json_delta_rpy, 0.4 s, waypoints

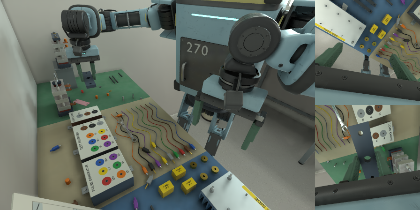R 401 -370 230, 0 0 -100, 92 -40 0, 36. L 393 180 268, 0 0 -100, 0 -100 0, 110. Base. Camera 712 235 529, -66 -50 -56, -63 78 4

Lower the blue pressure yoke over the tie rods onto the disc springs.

{"right": {"position": {"x": 18.2, "y": -150.2, "z": -17.6}, "rotation": {"roll": 0.0, "pitch": -0.2, "yaw": 2.4}, "grip": 0.00}, "left": {"position": {"x": -0.3, "y": 0.1, "z": 0.1}}, "base": {"forward": 0.1, "left": 0.0, "turn_left": 0.0}}
